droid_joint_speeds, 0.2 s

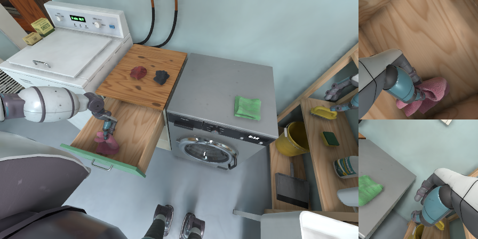R joints 22 61 4 119 57 -68 15, 630 -439 1081, 16 3 -99, 97 18 17, 27, tips 21 34 153, 30 82 154, 6 82 154. L joints 51 76 -79 93 76 -56 20, 367 556 691, -70 0 -71, -71 0 70, 5, tips 20 -35 156, 30 -60 154, 6 -62 155. Torso joints 532. Base. Head 17 58. Camera 140 20 1493, 50 15 -85, 30 -96 0

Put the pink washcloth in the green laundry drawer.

[0.00, 0.00, 0.00, 0.00, 0.00, 0.00, 0.00, 0.78, 0.000, 0.000, 0.000, 0.000, 0.000, 0.000, 0.000, 0.000, 0.000, 0.03, -0.21, 0.01, -0.26, 0.04, -0.16, -0.09, 1.00, 0.000, 0.000, 0.000, 0.000, 0.000, 0.000, 0.000, 0.000, 0.000, 0.000, 0.000, 0.000, 0.00, 0.00, 0.00]
